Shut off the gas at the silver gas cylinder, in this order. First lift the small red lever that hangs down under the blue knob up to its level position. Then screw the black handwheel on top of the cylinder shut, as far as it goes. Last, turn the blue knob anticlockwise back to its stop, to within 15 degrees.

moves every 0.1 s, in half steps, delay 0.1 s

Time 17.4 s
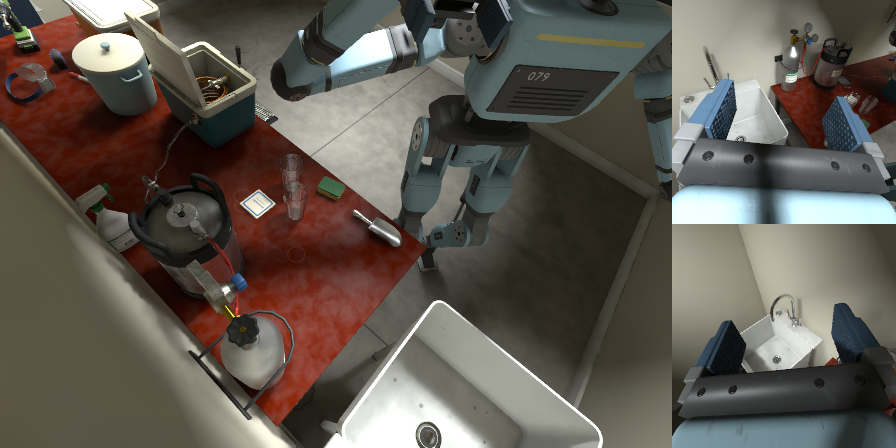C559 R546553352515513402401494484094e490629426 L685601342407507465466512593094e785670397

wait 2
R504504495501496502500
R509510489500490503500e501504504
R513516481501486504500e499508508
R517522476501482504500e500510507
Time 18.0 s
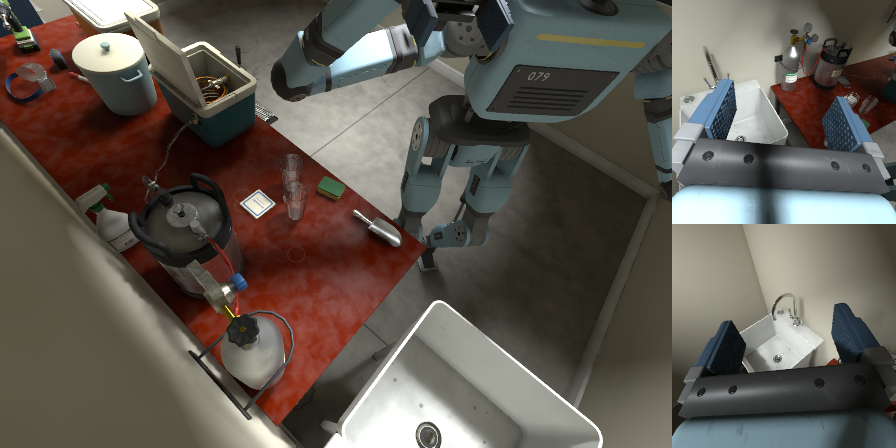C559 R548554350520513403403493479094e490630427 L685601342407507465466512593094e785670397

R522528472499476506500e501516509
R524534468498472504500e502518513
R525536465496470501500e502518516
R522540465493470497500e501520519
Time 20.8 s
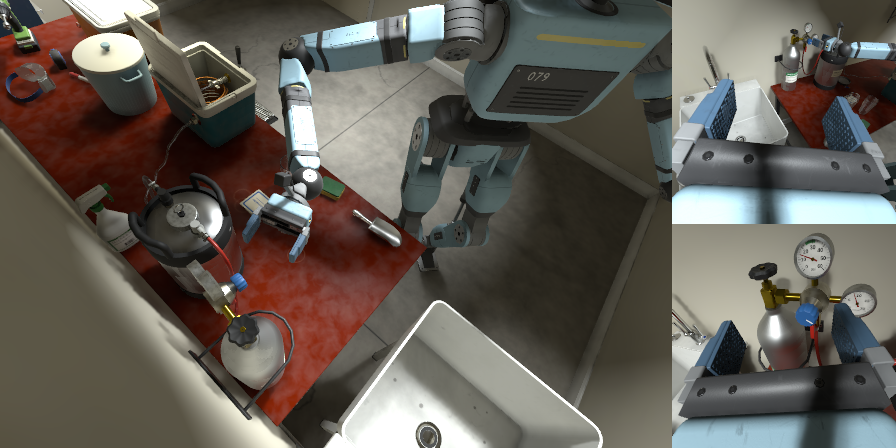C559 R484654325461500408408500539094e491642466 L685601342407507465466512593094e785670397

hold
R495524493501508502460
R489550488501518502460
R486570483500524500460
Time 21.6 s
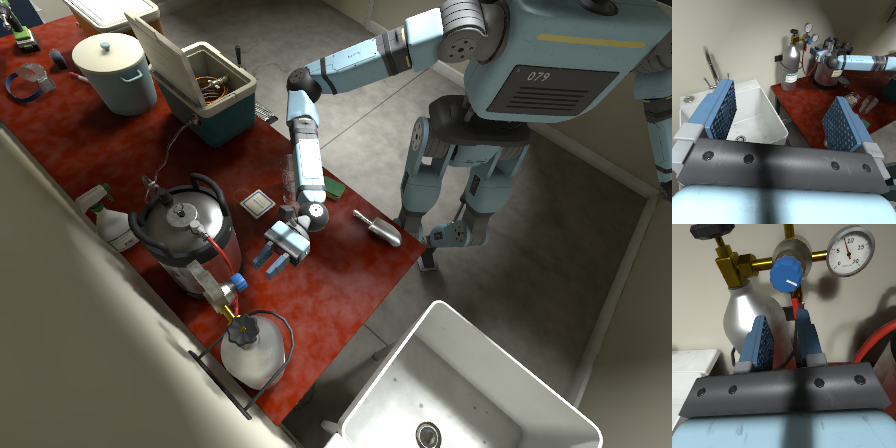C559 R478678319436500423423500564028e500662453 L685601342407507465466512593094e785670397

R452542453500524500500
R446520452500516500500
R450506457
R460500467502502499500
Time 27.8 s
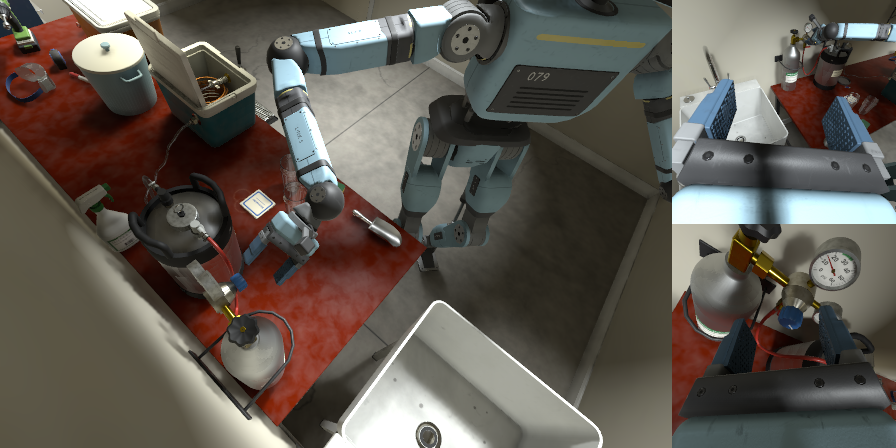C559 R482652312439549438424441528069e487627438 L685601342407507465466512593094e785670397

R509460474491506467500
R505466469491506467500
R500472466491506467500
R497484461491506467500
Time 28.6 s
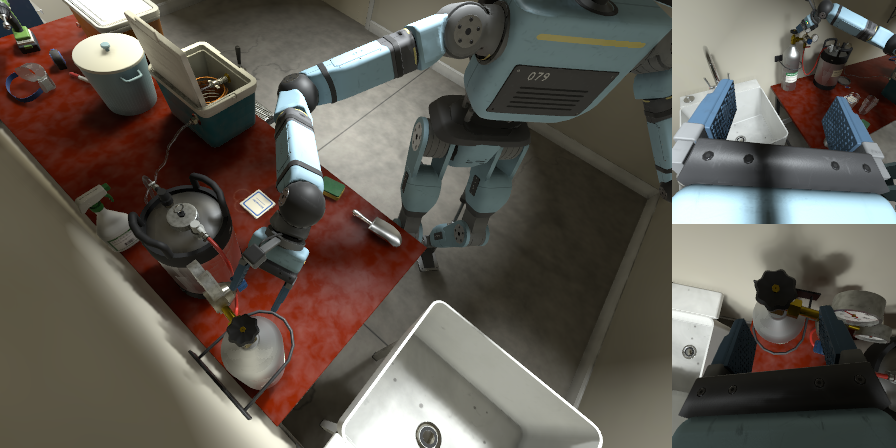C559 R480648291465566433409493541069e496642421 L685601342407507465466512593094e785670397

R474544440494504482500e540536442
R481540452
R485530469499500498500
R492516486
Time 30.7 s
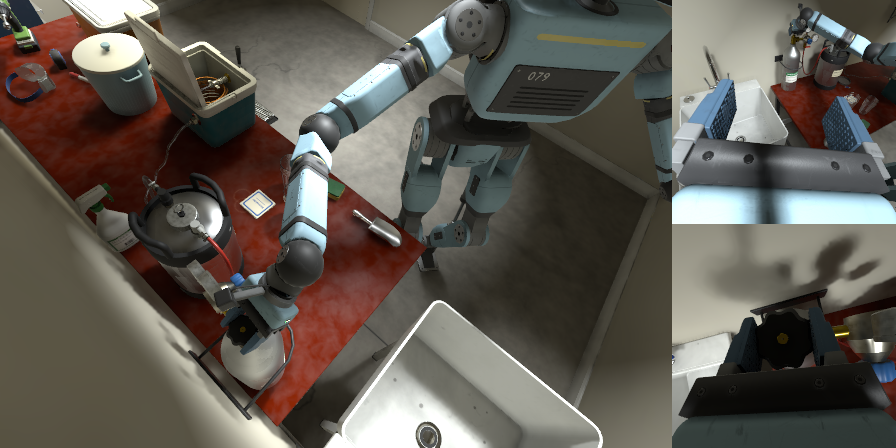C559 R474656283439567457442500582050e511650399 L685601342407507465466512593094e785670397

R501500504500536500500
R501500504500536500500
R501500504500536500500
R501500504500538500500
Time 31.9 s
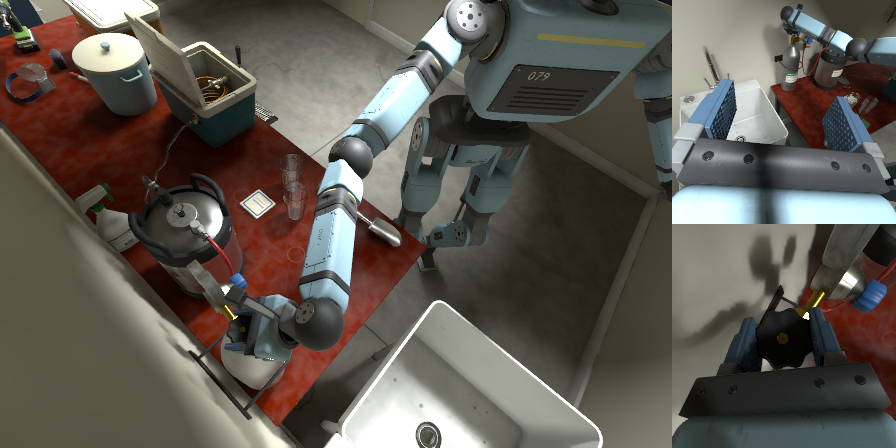C559 R474656285427566515520500598050e529641375 L685601342407507465466512593094e785670398

R502500503499536498500
R502500503499534498500
R504500502499528498500
R503500500499516498500
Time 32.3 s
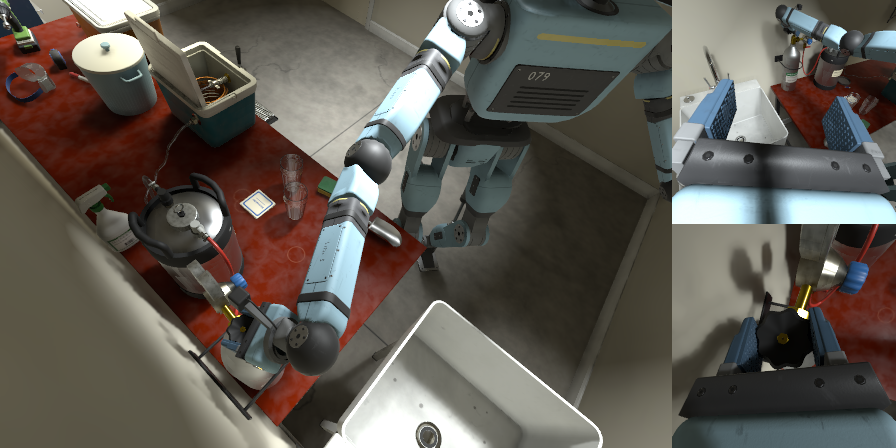C559 R474656286432566532543500590050e537630366 L685601342407507465466512593094e785670398

R503500500499506498500
hold
hold
R503500500499502498518
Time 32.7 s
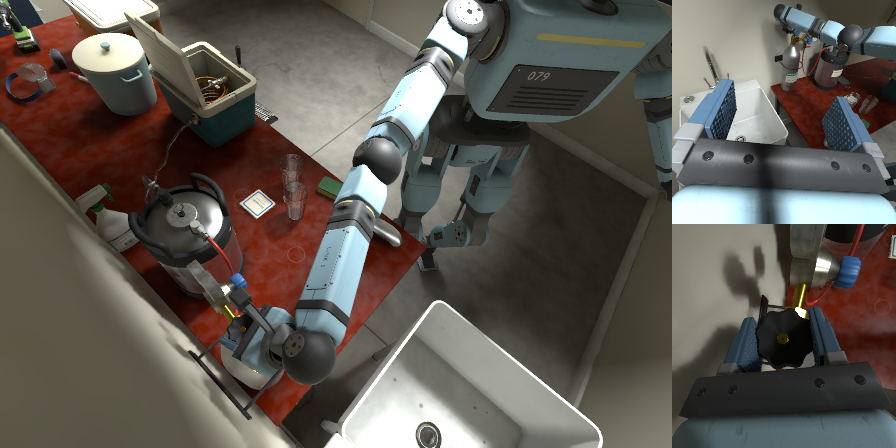C559 R474656286433566534545500589050e538629365 L685601342407507465466512593094e785670398

hold
hold
hold
R497500500500498500500
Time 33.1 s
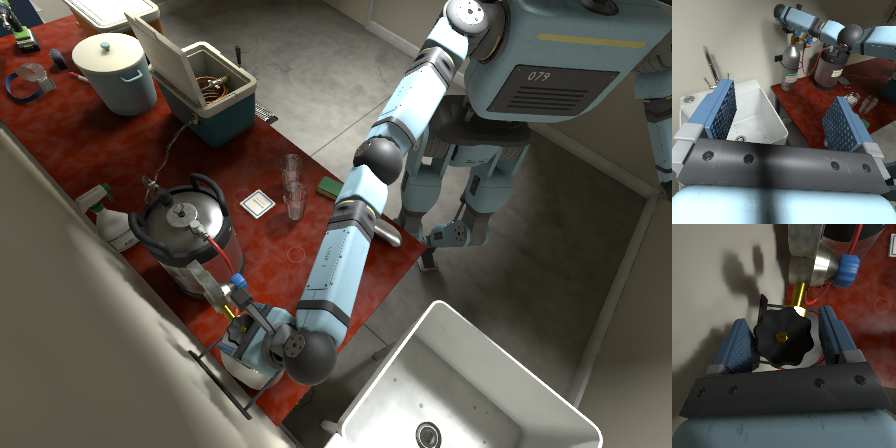C559 R475656286434567534546500589068e538629365 L685601342407507465466512593094e785670397

R498500497500486500500
R498500497500472500500
R497502500500466500500
R497500500500466500500
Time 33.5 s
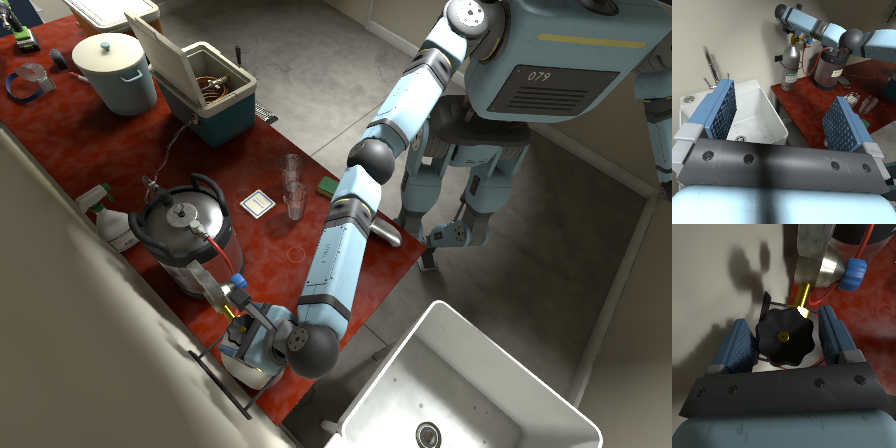C559 R474656285429567524533500595068e532638371 L685601342407507465466512593094e785670398

R500500497500464500500
R501500494500464500500
R499500496500466500500
R499500498500466500500
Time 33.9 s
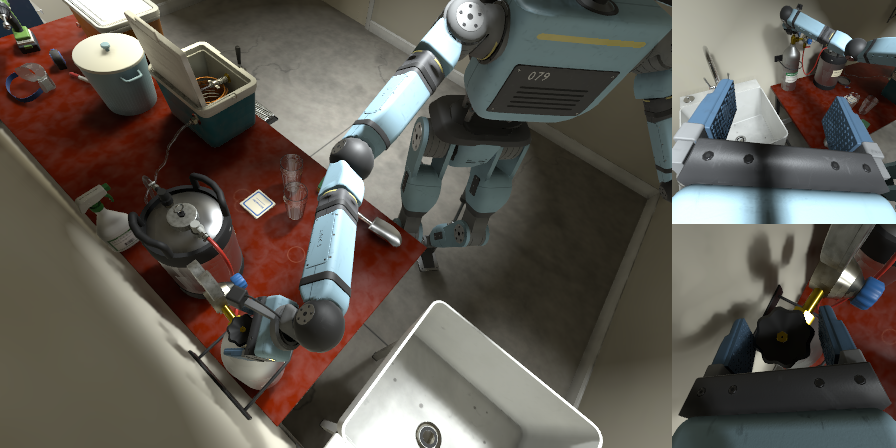C559 R474656284426567504506500600068e525645380 L685601342407507465466512593094e785670397

R499502498500464500500
R498502497500464500500
R499500496500466500500
R502500496500466500500e479516532
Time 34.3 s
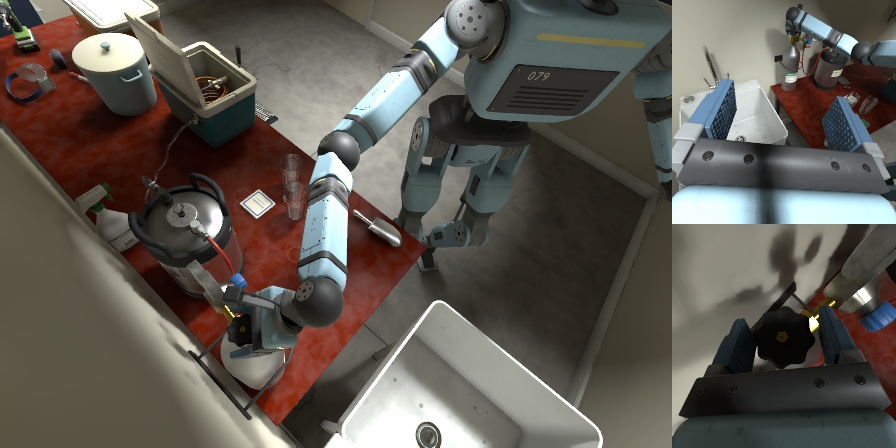C559 R474656284427566484478500598068e518649389 L685601342407507465466512593094e785670398

R503500498500466500500
R500500497500466500500
R500500497500464500500
R500502497500464497500
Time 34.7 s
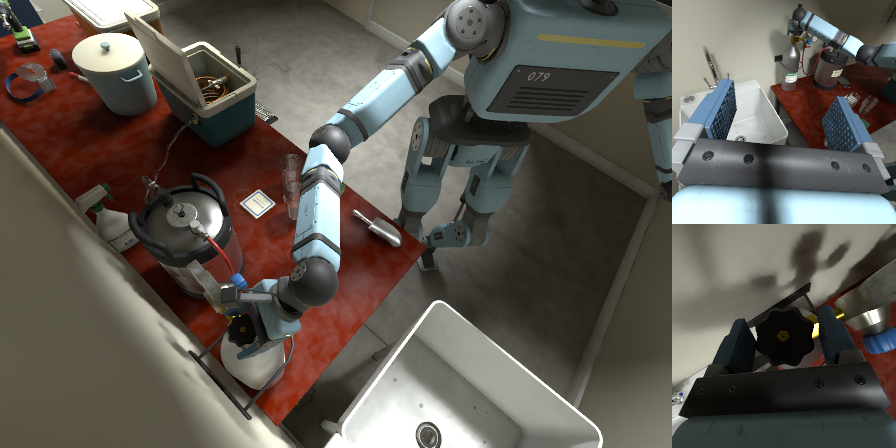C559 R475656283434566465453500588068e513651397 L685601342407507465466512593094e785670397

R500500497499466498500
R503500498500466500500
R502500499500464500500
R500500497500464500500
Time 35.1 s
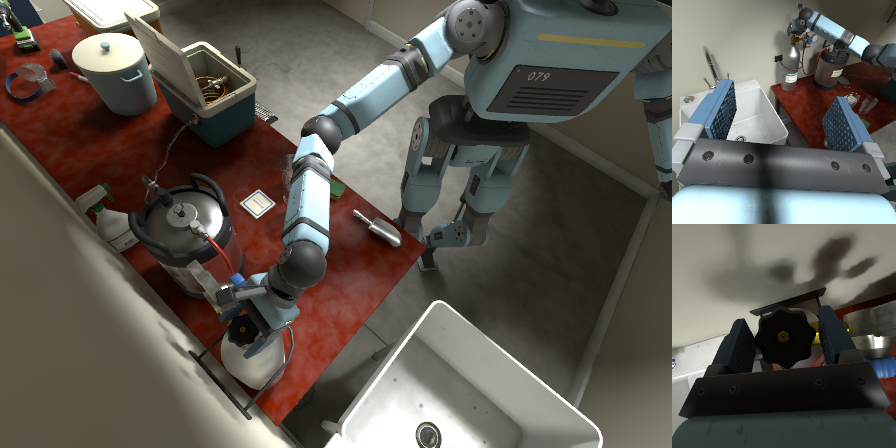C559 R475656282446567449431500572068e508650404 L685601342407507465466512593094e785670397

R502500499500466500500
R503500498500466500500
R502500499500468500500
R502500499499472498500
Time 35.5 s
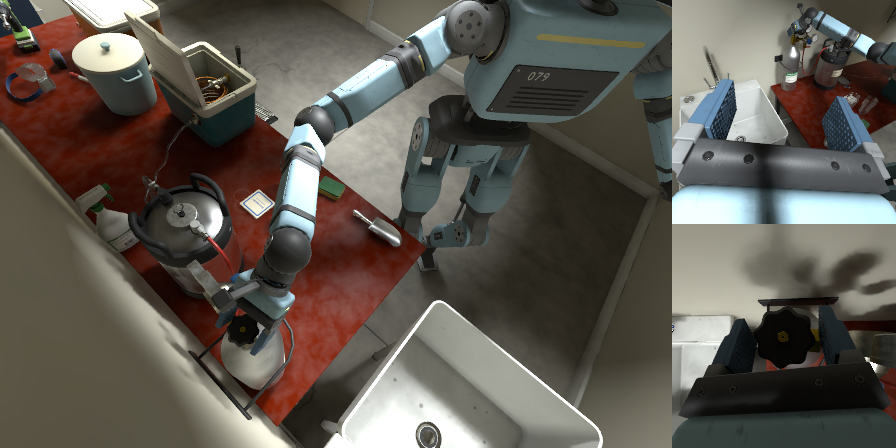C559 R476656282462567436414500551068e504648409 L685601342407507465466512593094e785670397

R500500500499484498500
hold
hold
R502500499500500500460
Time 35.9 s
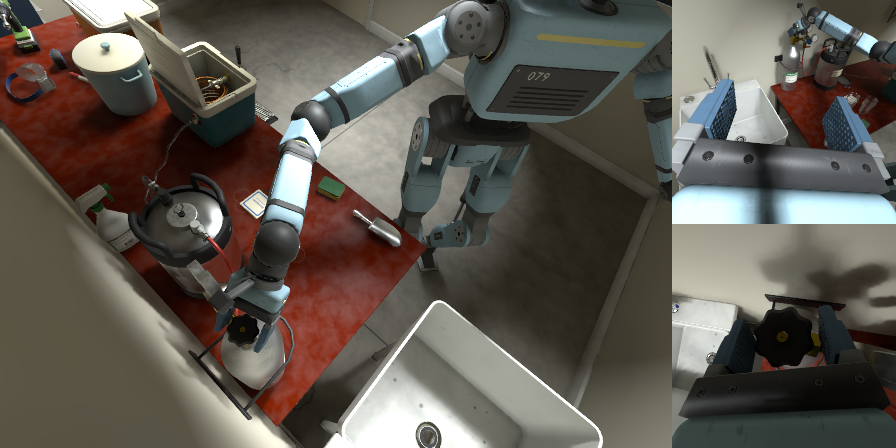C559 R476656282469567432409500542068e503648410 L685601342407507465466512593094e785670397

R502500499500500500460
R500500500500500500460
R500500500500500500460
R500500500500500500490
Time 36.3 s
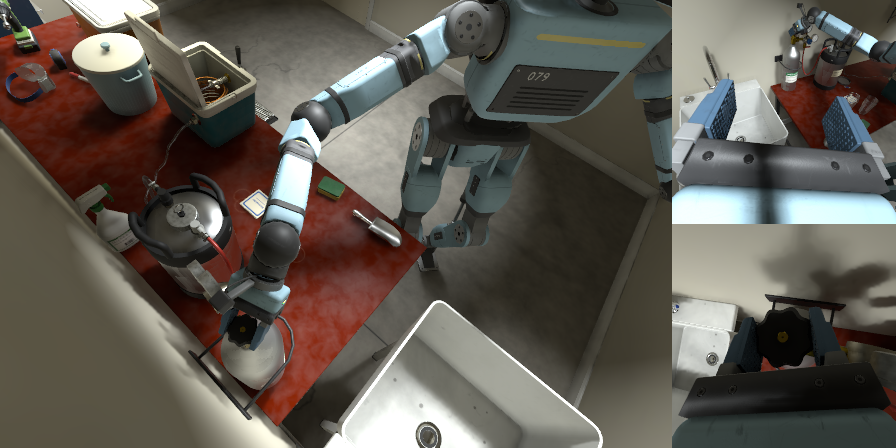C559 R476656282469567432409500542050e503648410 L685601342407507465466512593094e785670397

R500500500500500500490
R500500500500502500490
R498500501500514500500
R498500501500528500500
R498500501500534500500
R497500502500536500500
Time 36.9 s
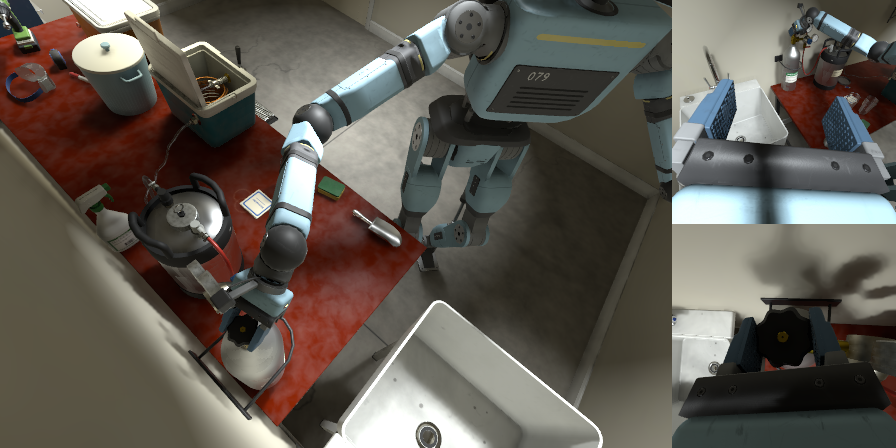C559 R475656282457567439418500557050e505649407 L685601342407507465466512593094e785670397

R497500502500536500500e524512471
R497500502500536500500
R497500502500536500500
R497500502500536500500
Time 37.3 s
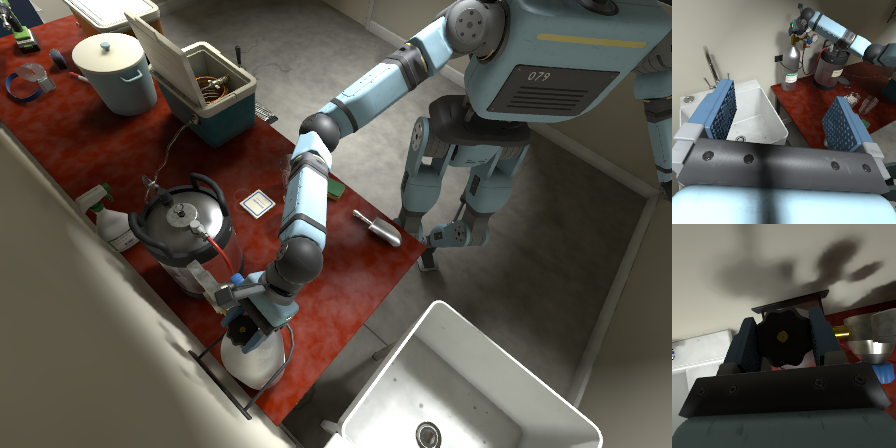C559 R475656283442566452436500577050e510651401 L685601342407507465466512593094e785670397

R497500502502536499500
R497500502502536499500
R497500502500536500500
R498500504500536500500
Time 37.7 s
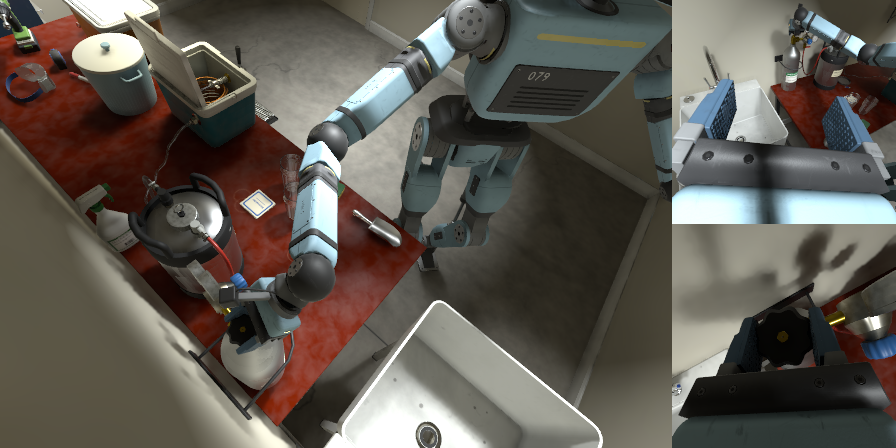C559 R475656283432567470460500591050e515650394 L685601342407507465466512593094e785670397

R498500504500536500500
R498502504500536500500
R498502504500536500500
R498502504500536500500
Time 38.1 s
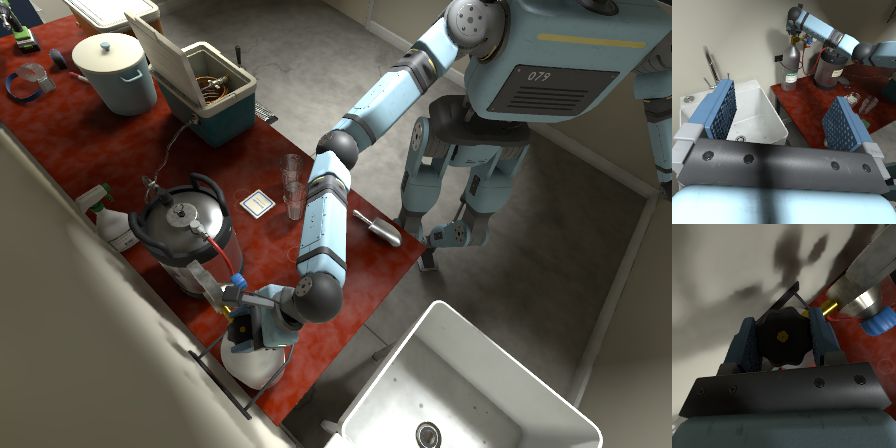C559 R474656284426567490486500599050e521648385 L685601342407507465466512593094e785670397

R498502504500536500500
R498502504500536500500
R498502504500536500500
R498502504499536498500
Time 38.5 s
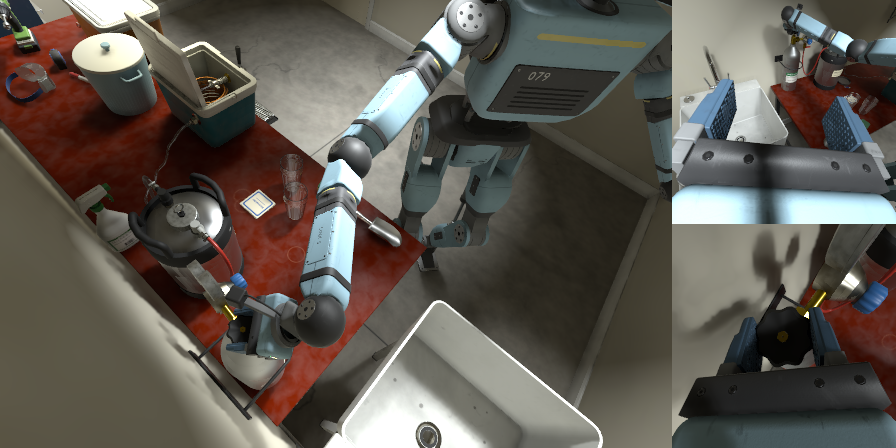C559 R474656285426566513517500599050e528643377 L685601342407507465466512593094e785670397

R498502504499536498500
R500502503499536498500
R500502503499532498500
R500502503499526498500
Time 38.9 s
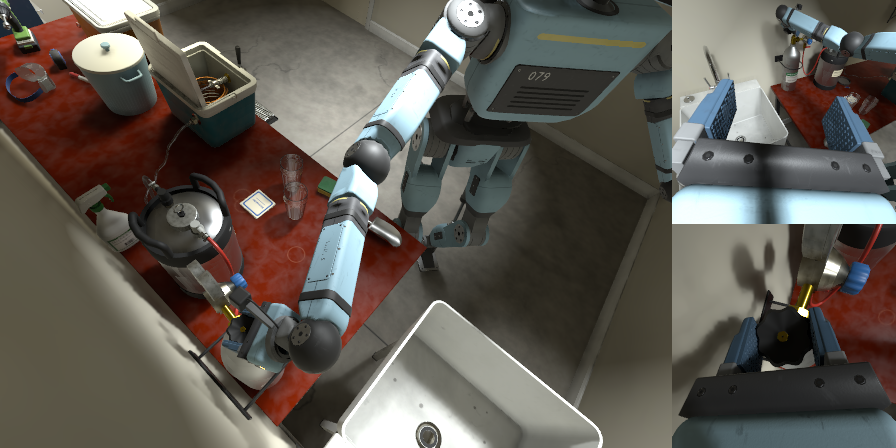C559 R475656285432566531541500591050e535633367 L685601342407507465466512593094e785670397

R500502503499516498500
hold
hold
hold
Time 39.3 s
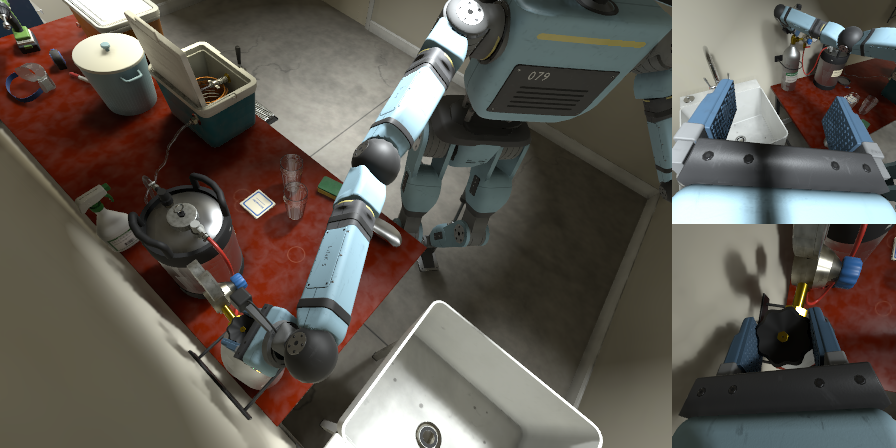C559 R475656285432566532543500590050e537631365 L685601342407507465466512593094e785670398

R498502501499506498520
hold
hold
R503498500
R504494499
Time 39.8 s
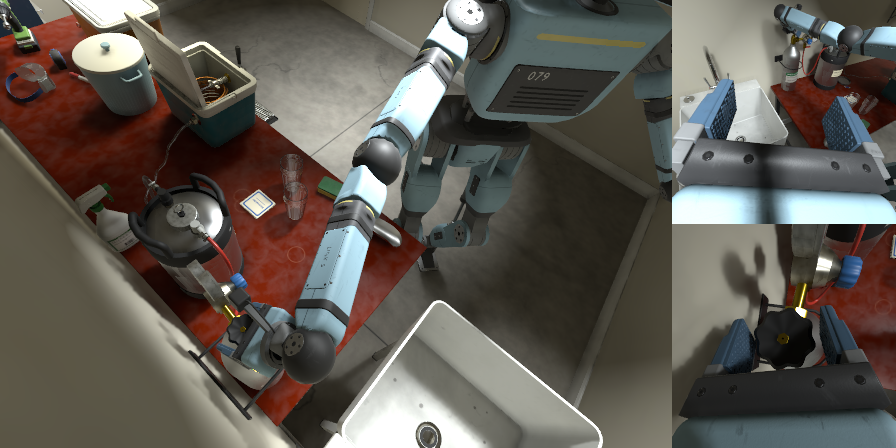C559 R474656286434567533545500589070e538630365 L685601342407507465466512593094e785670397

R516482491493496505500
R529470482487488509500
R536464485482484513500
R537466493478482513500
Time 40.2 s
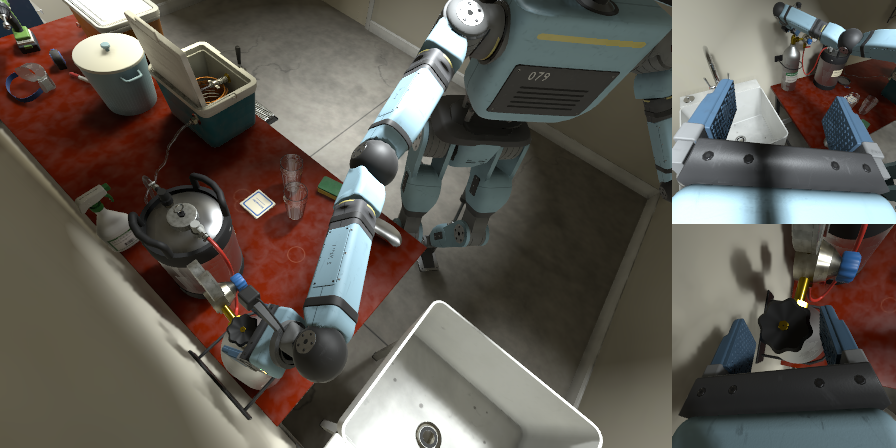C559 R479651283429566525539508592070e535637369 L685601342407507465466512593094e785670397

R530480515476478515500
R524492537476478517500
R518502549476478517500
R514506554476478515484
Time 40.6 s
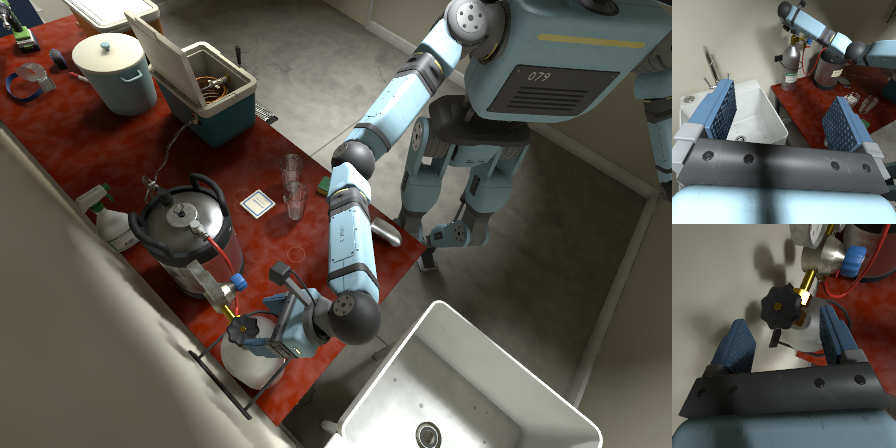C559 R486647289418557497519532593070e523652386 L685601342407507465466512593094e785670398

R512508555476480515500
R510510552476480517500
R503516549476478517500
R496522550477478516500
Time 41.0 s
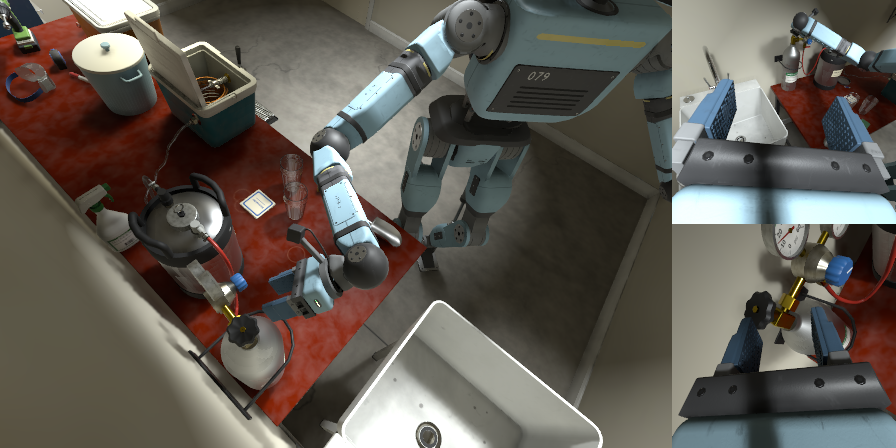C559 R489649300414546476502549587054e512660407 L685601342407507465466512593094e785670397

R488530548476480515500
R482536544476480515500e462504598
R477540541477478516500e465498599
R473542539476478517500e466488593
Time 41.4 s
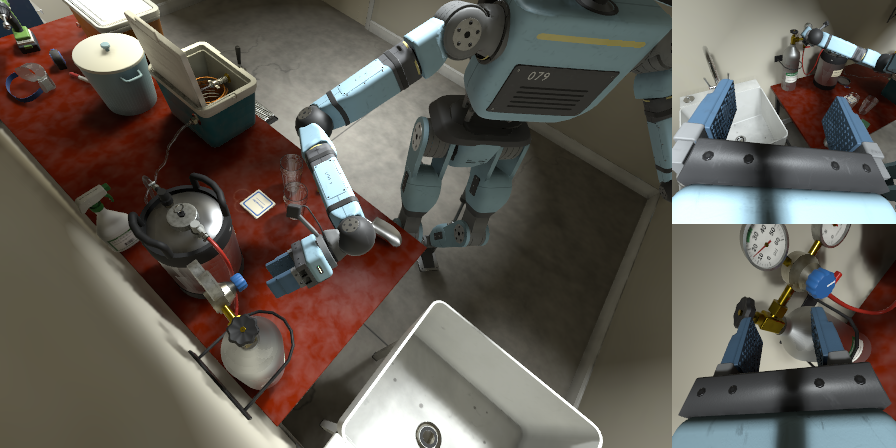C559 R486656310416529455481563575054e503660430 L685601342407507465466512593094e785670397

R468542535474478516500
R464540525476480515500
R454530501480482514500
R444518476485486510500
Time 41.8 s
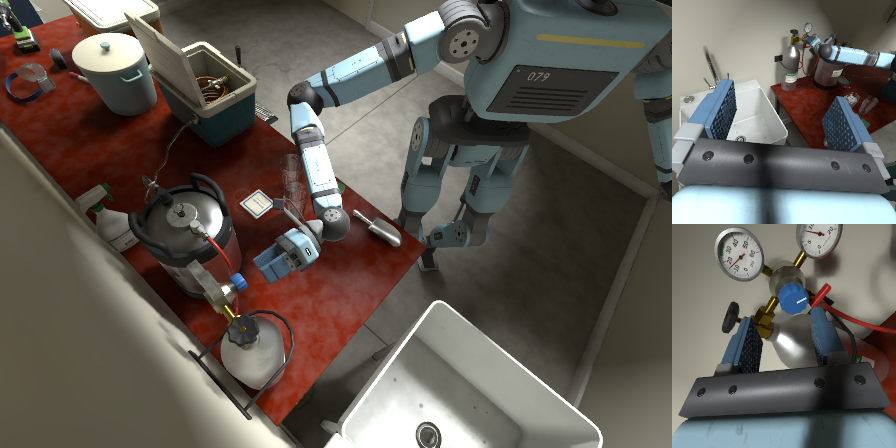C559 R477665316423507436460573556054e498658444 L685600342407507465466512593094e785670397

R448508465490490507500
R464504469493494505500
R482500481
hold
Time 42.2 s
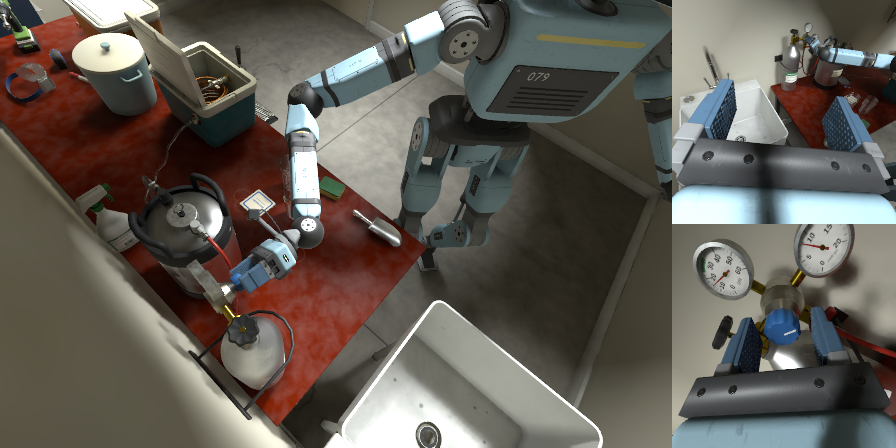C559 R468667310426500432455574550054e499659441 L685601342407507465466512593094e785670397

hold
hold
R500500500500500500476
hold
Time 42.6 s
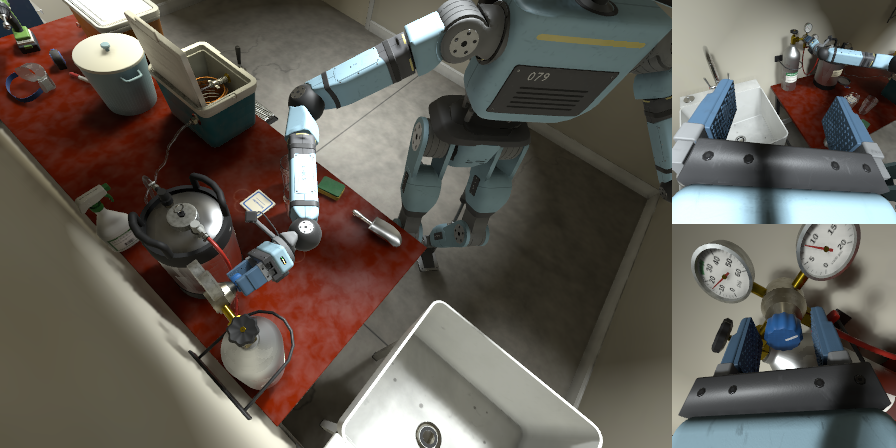C559 R468666310426500432455574550054e499659441 L685601342407507465466512593094e785670397

hold
hold
R500500500503500505500
R499500498522500521493
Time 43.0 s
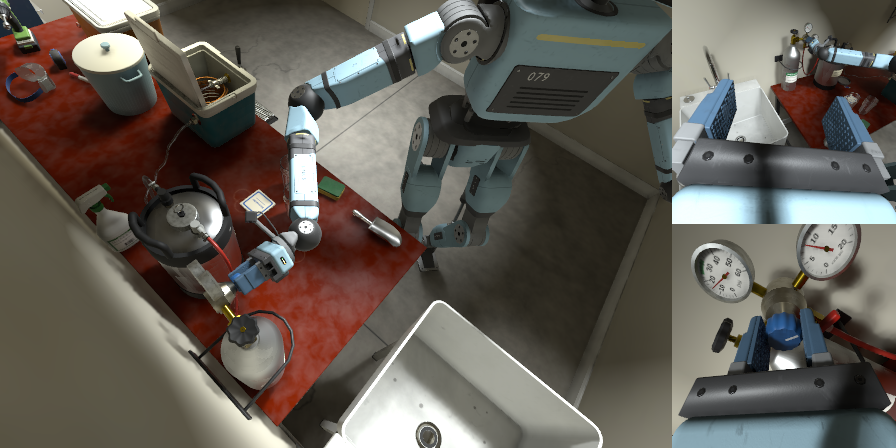C559 R468666309426500432454574550035e499659441 L685601342407507465466512593094e785670397

R499500498543500540504
R500500497562500556500
R500500497572500567500
R500500497576500569500
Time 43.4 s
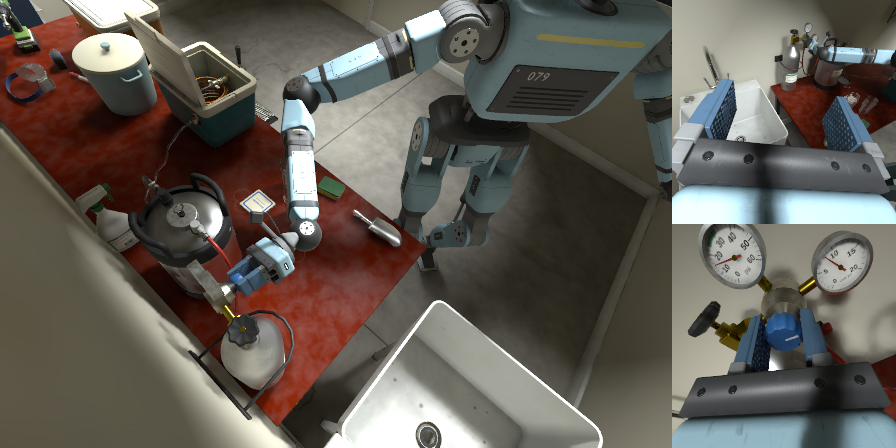C559 R468666309426500433436531570035e494648438 L685601342407507465466512593094e785670397

R500500497576500569500
R500500497576500569500
R500500497576500569500
R500500497576500569500
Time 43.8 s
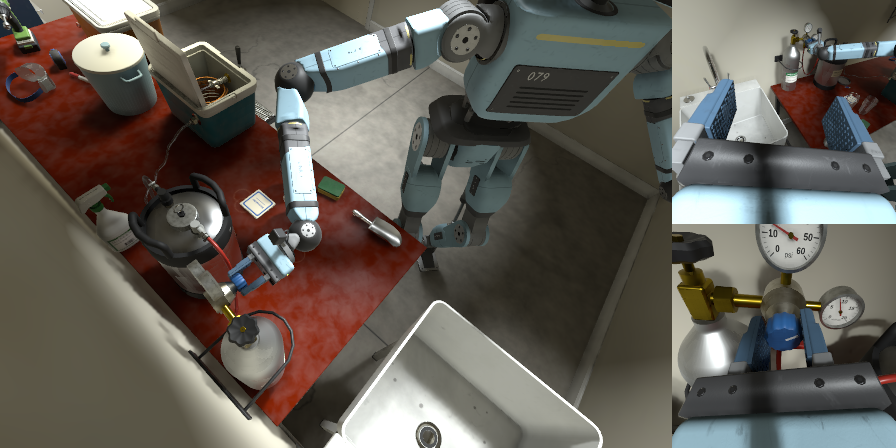C559 R468666310426500433443446563035e491638436 L685601342407507465466512593094e785670397

R500500497575500567500
R500500497567498560500
R500500497555498549500
R500500497532500528500
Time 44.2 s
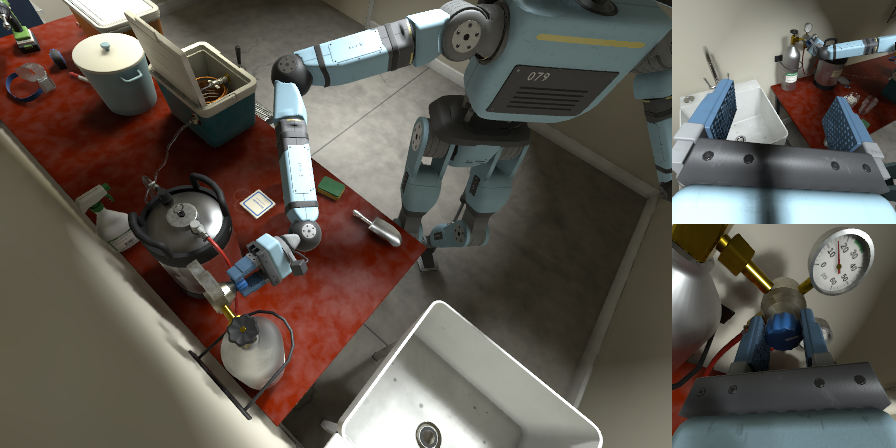C559 R468666310426500433475407528035e489633434 L685601342407507465466512593094e785670397

hold
hold
R500500497
R500500497500500500520
hold
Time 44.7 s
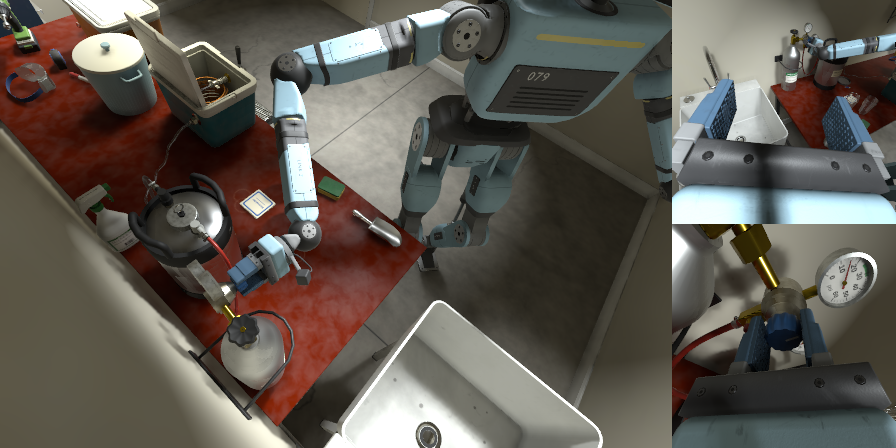C559 R468666310426500433482403519034e489633434 L685601342407507465466512593094e785670397

hold
hold
R504500502
R520500518
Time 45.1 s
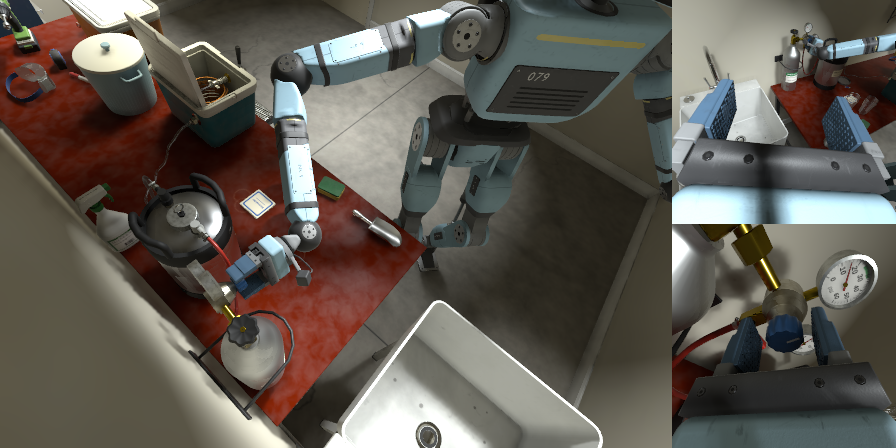C559 R469666310426500433482403519054e489633434 L685601342407507465466512593094e785670397

R537500535500500500540
R551496547
R559490556
R563484558
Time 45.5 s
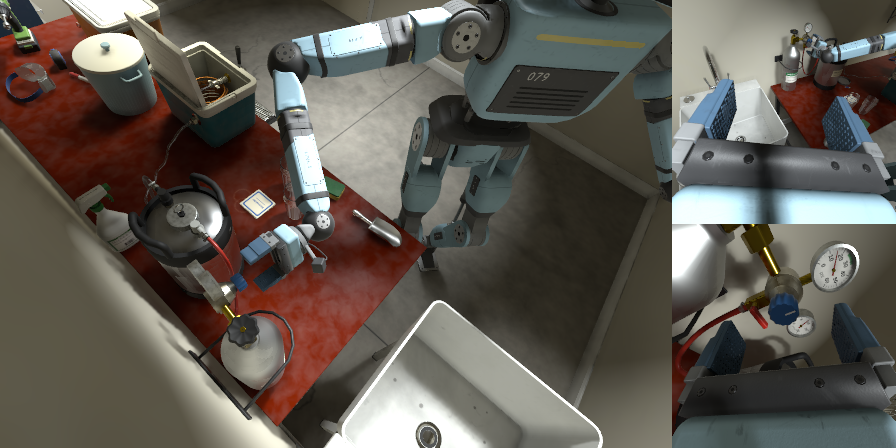C559 R481665321426500433482403519094e487626439 L685601342407507465466512593094e785670397

R562482556
R554482548
R544486538
R524492520
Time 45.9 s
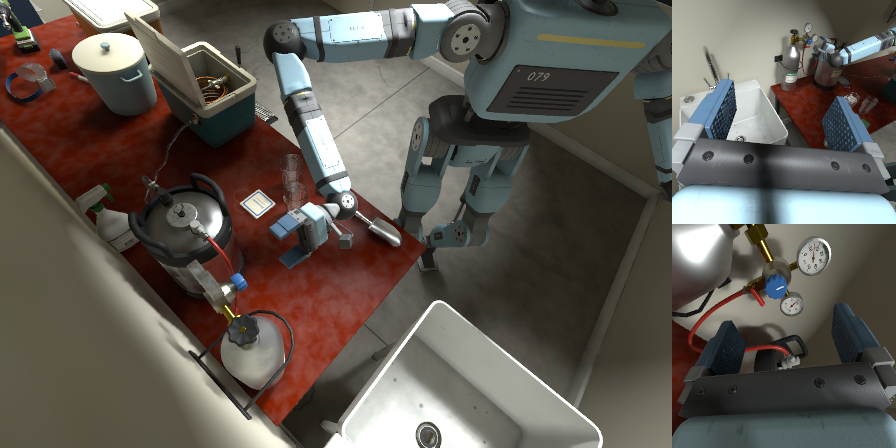C559 R491662330426500433482403519094e485617442 L685601342407507465466512593094e785670397

R506498505
hold
hold
hold
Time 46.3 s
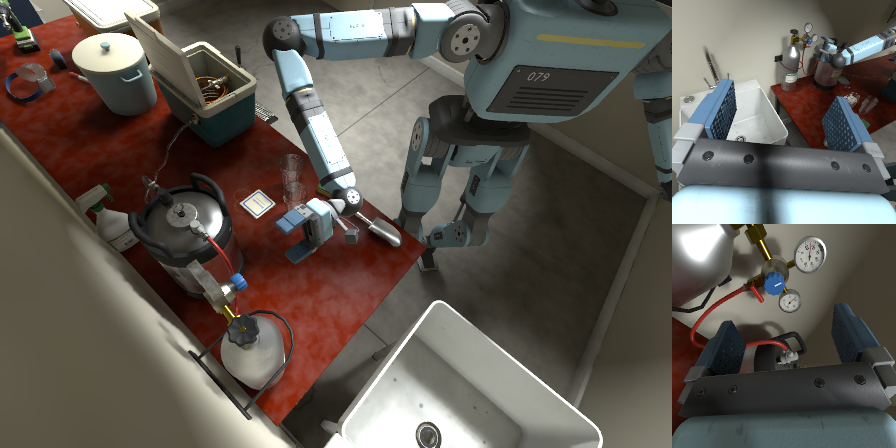C559 R492661331426500433482403519094e485617442 L685601342407507465466512593094e785670397

hold
hold
R500500500
hold
